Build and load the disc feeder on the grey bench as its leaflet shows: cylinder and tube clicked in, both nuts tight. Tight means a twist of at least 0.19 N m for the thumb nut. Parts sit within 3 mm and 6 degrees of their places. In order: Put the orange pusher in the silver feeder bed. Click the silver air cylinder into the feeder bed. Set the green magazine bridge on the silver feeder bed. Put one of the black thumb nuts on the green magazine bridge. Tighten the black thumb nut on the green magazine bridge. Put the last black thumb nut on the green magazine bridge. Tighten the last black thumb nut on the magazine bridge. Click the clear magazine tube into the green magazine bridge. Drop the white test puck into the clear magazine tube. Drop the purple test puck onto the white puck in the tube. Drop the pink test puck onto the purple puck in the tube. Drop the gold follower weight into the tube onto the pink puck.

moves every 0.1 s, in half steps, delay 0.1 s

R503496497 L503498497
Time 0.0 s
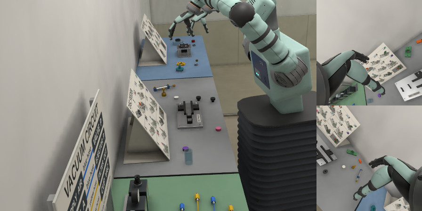C526 R541649771500600500401500485081t513490603i520589604m505590605e613647810 L516627681500600500599500515081t513510603i518411604m503410605e571592617

hold
Ri501500500
Rm501500500 L504496498
Ri502500500m502500500
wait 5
L505498486500498500500
L510500471500496500500
L515500447500494500500
L521502422500490500500
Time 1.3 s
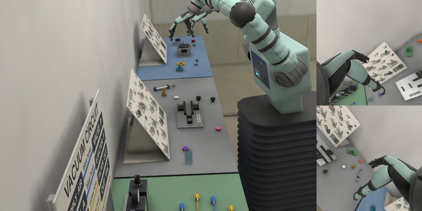C526 R541649771500600500401500485081t513490603i520589604m505590605e613647810 L517627677500600500599500517081t513510603i518411604m503410605e573591611

L528504399500486500500
L531504383500484500500
L532504376500484500500
L534506375499484499500
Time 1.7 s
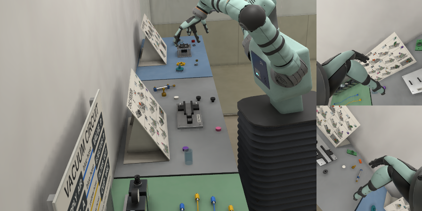C526 R541649771500600500401500485081t513490603i520589604m505590605e613647810 L523628655499600501596501527081t513510603i518411604m503410605e581592590

L534506375499484499500
L534506375499482499500
L534508375500482497500
L534506375500484497500e556542422
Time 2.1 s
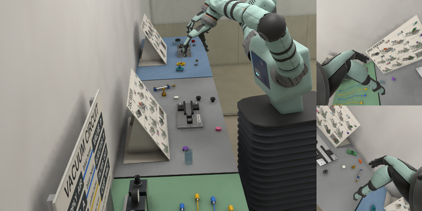C526 R541649771500600500401500485081t513490603i520589604m505590605e613647810 L530631627499600501592501539081t513510603i518411604m503410605e594597571

L533506372497484497500e555552426
L532508373499482499500
L534508375499482499500
L534506375499482499500
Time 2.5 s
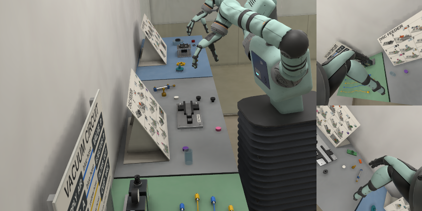C526 R541649771500600500401500485081t513490603i520589604m505590605e613647810 L537633600499600501587500550081t513510603i518411604m503410605e608610555

L534506375499484499500
L534506375499484499500
L532506376497482500500
L531506378496482499500
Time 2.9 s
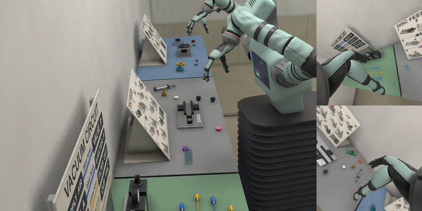C526 R541649771500600500401500485081t513490603i520589604m505590605e613647810 L544635573499600501580500560081t513510603i518411604m503410605e621623547

L528506394497486497500
L523504414499488499500
L518502441497490500500
L512500465497494500500
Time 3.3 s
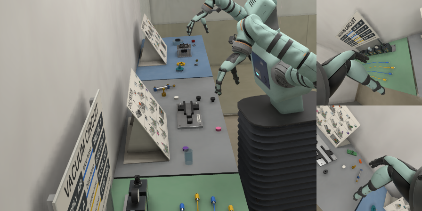C526 R541649771500600500401500485081t513490603i520589604m505590605e613647810 L549636553500600501574499567081t513510603i518411604m503410605e626630545

L507498483
L502496494
hold
hold
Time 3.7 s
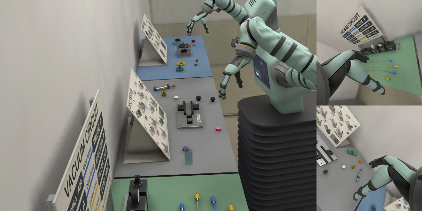C526 R541649771500600500401500485081t513490603i520589604m505590605e613647810 L550637548500600500572500569081t513510603i518411604m503410605e628632545

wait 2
R504496501 L504496501
L504494501
R504496501
hold
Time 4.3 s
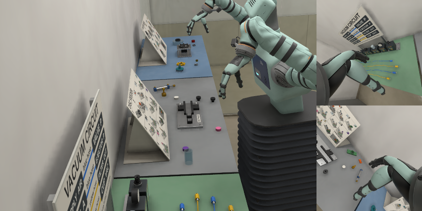C526 R541649771500600500401500485081t513490603i520589604m505590605e613647810 L550636548500600500572500569081t513510603i518411604m503410605e628632545

hold
hold
R500510500e499508499 L500510500e499506501
R499528499e497524497 L497530500501500499500e499522501
R497542500501500499500e500536497 L496544499e500534503
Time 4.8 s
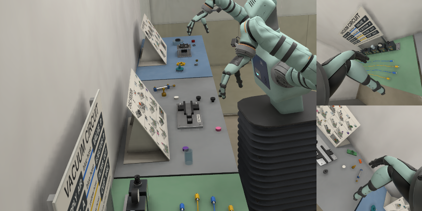C526 R541651771500600500401500485081t513490603i520589604m505590605e614649810 L550638548500600500572500569081t513510603i518411604m503410605e628634545

R497546500e504540496 L499548499e507534507
R501540499e508540494 L504540498e518524513
R507528501499500501500e508534491 L508524499e527504527
R511510502e509520492 L511506502e540470549
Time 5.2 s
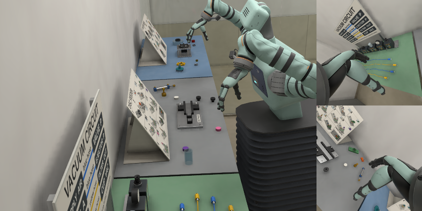C526 R540661770501600500401501485081t513490603i520589604m505590605e615658808 L549649548501600500572499569081t513510603i518411604m503410605e632639549

Re508502494 L509494505499500501500e531460543
Le512478519
L503496500
R501498499 L500500497501500501500
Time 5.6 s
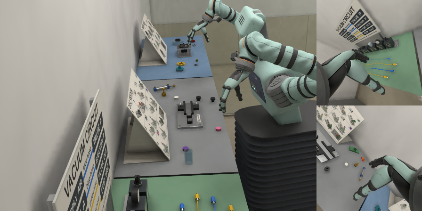C526 R541662771500600500401500485081t513490603i520589604m505590605e616658807 L550649549500600500572500569081t513510603i518411604m503410605e636633554

L500500497
R501498501
R499498507499500501500
R495500514495498503500
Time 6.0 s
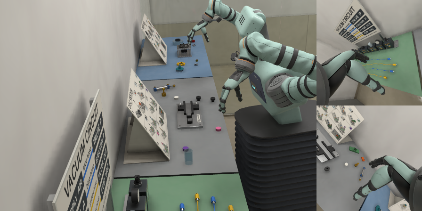C526 R541662771500600500401500485081t513490603i520589604m505590605e616658807 L550649548500600500572500569081t513510603i518411604m503410605e636633554

R490502523492498503500e490524505
R485504532492496503500e485536508
R478510540489494503500e483540507
R470518546486494504500e478548507
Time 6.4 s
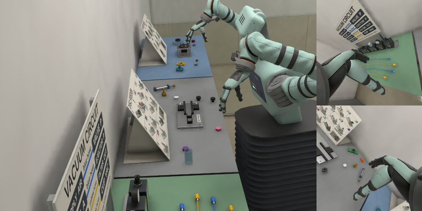C526 R538663777498600493402497482081t513490603i520589604m505590605e614665809 L550649548500600500572500569081t513510603i518411604m503410605e636633554

R465524549485492505500e471554506
R458534551483490507500e465556504
R449546548483488507500e458562503
R439558542485484505500e445564499 Le499502499
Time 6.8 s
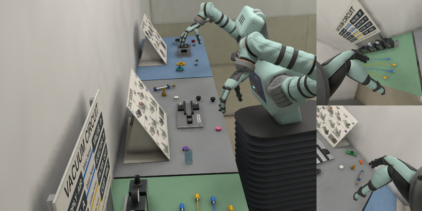C526 R529670787496598480403491476081t513490603i520589604m505590605e606678809 L550649548500600500572500569081t513510603i518411604m503410605e636634554

R430566531485480505500e433560494
R422574516486478504500e423560488
R415580499489476503500e415556481
R407580481493472505500e408548474
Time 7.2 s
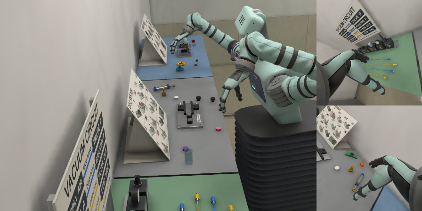C526 R512686792498595468409485462081t513490603i520589604m505590605e590690807 L550649548500600500572500569081t513510603i518411604m503410605e636633554

R402578466498470506500e402536469
R404570452500468506500
R409560440505466507500
R414550434509466508500e402502456
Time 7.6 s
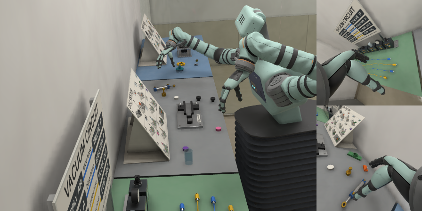C526 R490703784505594466421482441081t513490603i520589604m505590605e568695799 L550649548500600500572500569081t513510603i518411604m503410605e636633554

R418538433513468509500e409488454
R427524438516470509500e416478453
R437512441519470509500e425472452
R446502449520474510500e434468457
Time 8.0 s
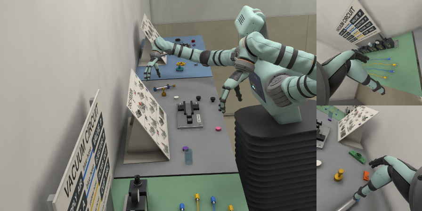C526 R473711770508597477440486422081t513490603i520589604m505590605e549691789 L550649548500600500572500569081t513510603i518411604m503410605e636633554

R452494460519478512500e444464461
R460488470518480510500e454464462
R470484476518482510500e461466468
R478484483516486509500e470472473
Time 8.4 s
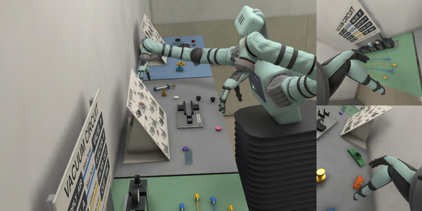C526 R462711762504600492455494411081t513490603i520589604m505590605e539683781 L550649548500600500572500569081t513510603i518411604m503410605e636633554

R484486491512492505500e479478479
R491488495507496504500e484486485
R497492497e491494492
R500494500501498501500e495496493
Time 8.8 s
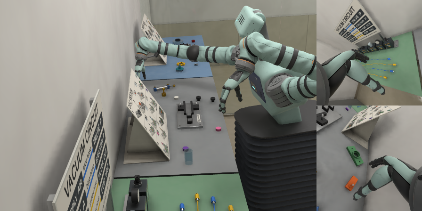C526 R459709760500600500461500408081t513490603i520589604m505590605e536679778 L550649548500600500572500569081t513510603i518411604m503410605e636633554

hold
hold
hold
R503508500t500504501i500493501m500496500
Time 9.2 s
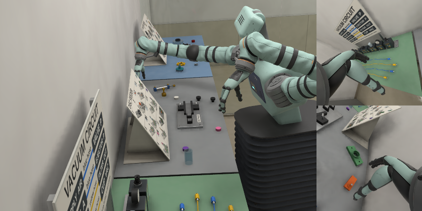C526 R458708761500600500462500408081t513490603i520589604m505590605e536679778 L550649548500600500572500569081t513510603i518411604m503410605e636634554

R503518500t500509501m500490500
R503526500i500493501m500488500
R503530500t500506500i500495500m500495500
R503532500t500505500i500496500m500496500
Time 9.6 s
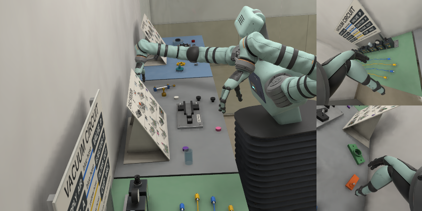C526 R458713761500600500461500408070t513498604i520581606m505579605e536681778 L550649548500600500572500569081t513510603i518411604m503410605e636634554

R503532500t500502500i500499500m500499500
R504532501t500505501i500499500m500496500
R504532501t500501500i500498500m500499500
R503534500t500505500i500498500m500498500
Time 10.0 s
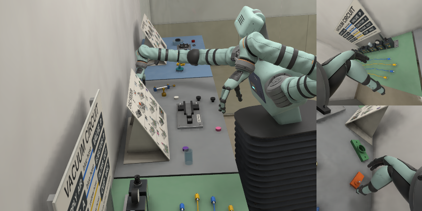C526 R459721761500600500461500408062t513502605i520578606m505577605e537685778 L550649548500600500572500569081t513510603i518411604m503410605e636634554

R503536500t500500499m500498500
R503530500t500504500i500496500m500495500
R504524498t500504500m500495500
R504514498t500505500i500496500m500495500
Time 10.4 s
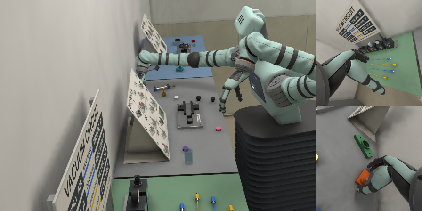C526 R459730761500600500461500408054t513506605i520574606m505572605e537690777 L550649548500600500572500569081t513510603i518411604m503410605e636634554

Rt500504500i500496500m500495500
Rt500504500i500496500m500495500
Rt500504500i500496500m500495500
Rt500499500i500495500m501500500
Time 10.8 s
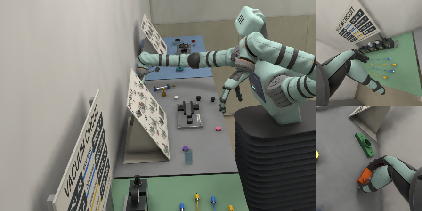C526 R459731761500600500461500408047t513509605i520570605m505568605e537690777 L550649548500600500572500569081t513510603i518411604m503410605e636634554

hold
Ri500495500
Rt500506500i500499500m499497500
Rt500512499i500498499m499494499
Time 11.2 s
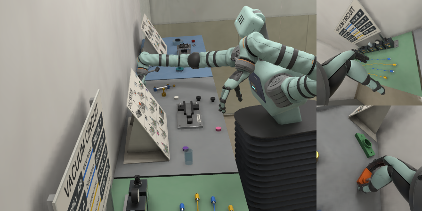C526 R459731761500600500461500408046t513508605i520566606m506568605e537690777 L550649548500600500572500569081t513510603i518411604m503410605e636634554

Rt501517498i500496499m499492498
Rt501514498i499494499
Rt501515498i499492499m500492498
hold
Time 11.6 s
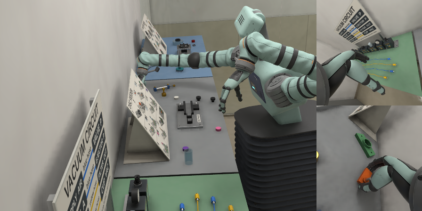C526 R459731761500600500461500408043t513511604i520567605m505567605e537690777 L550649548500600500572500569081t513510603i518411604m503410605e636634554

R503484500
R503466500
R506440500
R514418499
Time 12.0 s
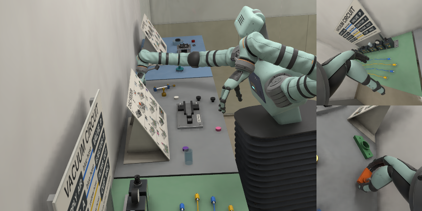C526 R459724761500600500461500408043t513511604i520567605m505566605e537687778 L550649548500600500572500569081t513510603i518411604m503410605e636634554

R530414500
R544422499499500501500
R544450499
R536480502
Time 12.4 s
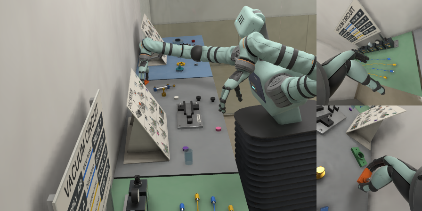C526 R465709760499600500461500408043t513511604i520567605m505566605e542682785 L550649548500600500572500569081t513510603i518411604m503410605e636634554

R520494502
hold
hold
hold
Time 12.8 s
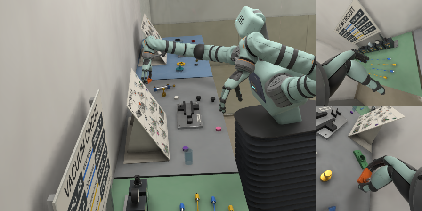C526 R469708760500600500461500408043t513511604i520567605m505566605e546682788 L550649548500600500572500569081t513510603i518411604m503410605e636634554

B500501500
B496508500
B488521500
B481533500
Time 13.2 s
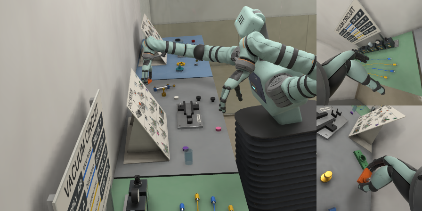C526 R470710758500600499461499408043t513511604i520567605m505566605e549682785 L551649546500600499572500569081t513510603i518411604m503410605e639634550

B477542501
B476545501
B478541500
B483532500
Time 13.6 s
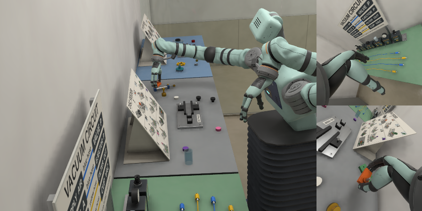C526 R484707741499600500462500408043t513511604i520567605m505566605e558681772 L566649528499600501572500569081t513510603i518411604m503410605e649634538

B490519500
hold
hold
hold
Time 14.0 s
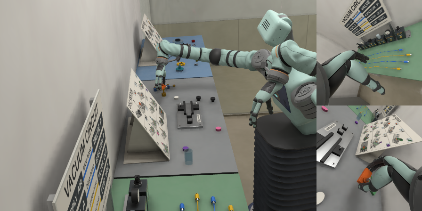C526 R487709736500600500462500408043t513511604i520567605m505566605e564682763 L569649523500600500572500569081t513510603i518411604m503410605e654634529

hold
hold
hold
hold
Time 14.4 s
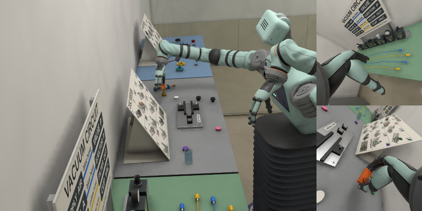C526 R488708735500600500462500408043t513511604i520567605m505566605e564682763 L569649523500600500572500569081t513510603i518411604m503410605e655634529

hold
hold
hold
R507484498500496503500
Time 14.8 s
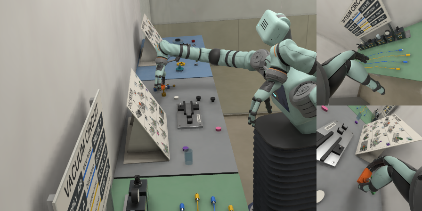C526 R487708735500600500462500408043t513511604i520567605m505566605e564682763 L569649523500600500572500569081t513510603i518411604m503410605e655634529

R512474495502488507500t500514498
R521474489505470512500
R532480483508450518500
R538490478513436522500
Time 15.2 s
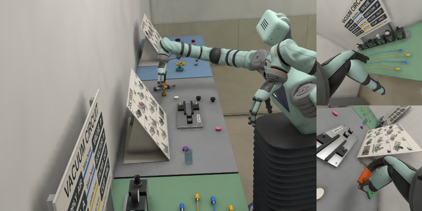C526 R491704733490599502483500401043t513511604i520567605m505566605e565681765 L569649523500600500572500569081t513510603i518411604m503410605e655634529

R542500473518426522500
R544504472522422517500
R541508472526422513500
R539508471529424507500
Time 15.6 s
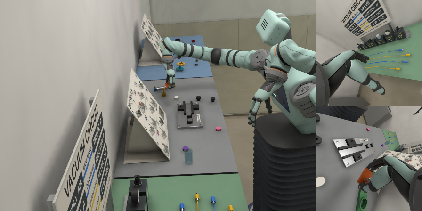C526 R499705728473596508538518409043t513511604i520567605m505566605e565681764 L569649523500600500572500569081t513510603i518411604m503410605e655634529

R537508471530426502500
R534506471531426498500
R532506470532426494500e472460478
R531508471529426488500e472442475
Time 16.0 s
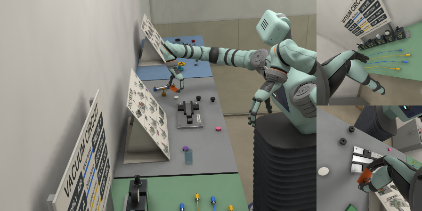C526 R506707721467593513580535451043t513511604i520567605m505566605e560675761 L569649523500600500572500569081t513510603i518411604m503410605e655634529

R528508474527428484500e470440468
R525504474527428481500e468442461
R524506473524428479500e466440454
R520508472520428475500e469434448
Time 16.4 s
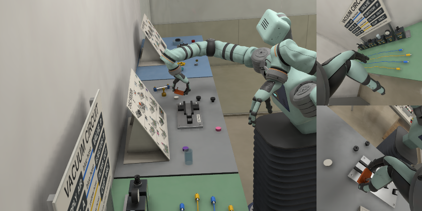C526 R512709715472595515596527508043t513511604i520567605m505566605e554662753 L569649523500600500572500569081t513510603i518411604m503410605e655633529

R520506472517426472500e471428439
R520506475512426471500e474442439
R517504475508426470500e480460447
R514506475504424469500e482474452
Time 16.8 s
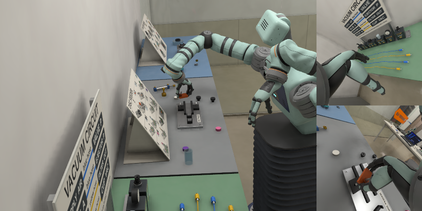C526 R516711709486598512579504562043t513511604i520567605m505566605e549649741 L569649523500600500572500569081t513510603i518411604m503410605e655634529

R514506475498422469500e486476458
R514510475493424469500e491484471
R513514474488426471500e493494481
R510524477486432477500e493518496
